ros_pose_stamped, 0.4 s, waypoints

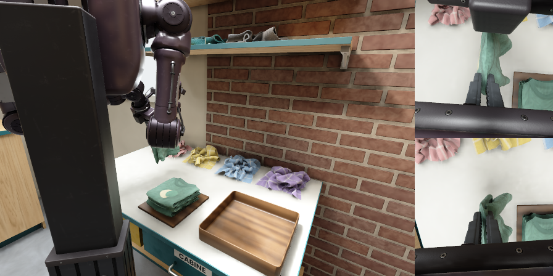R 400 -206 271, 21 2 -98, -70 -69 -17, 7. L 333 -136 269, 45 -24 -86, -70 -69 -18, 8. Base. Camera -579 -198 530, 93 -19 -32, -19 -98 1
right_pose: {position: {x: 0.3997, y: -0.2065, z: 0.2713}, orientation: {x: -0.915, y: 0.388, z: -0.096, w: 0.051}}
right_gripper: {position: 0.0070}
left_pose: {position: {x: 0.3325, y: -0.1363, z: 0.2693}, orientation: {x: 0.882, y: -0.390, z: 0.265, w: 0.018}}
left_gripper: {position: 0.0076}
base: {forward: 0.0000, left: 0.0000, turn_left: 0.000}

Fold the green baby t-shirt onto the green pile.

right_pose: {position: {x: 0.4002, y: -0.2060, z: 0.2713}, orientation: {x: -0.915, y: 0.388, z: -0.097, w: 0.051}}
right_gripper: {position: 0.0074}
left_pose: {position: {x: 0.3326, y: -0.1356, z: 0.2696}, orientation: {x: 0.881, y: -0.390, z: 0.265, w: 0.018}}
left_gripper: {position: 0.0074}
base: {forward: -0.0178, left: 0.0101, turn_left: -0.219}
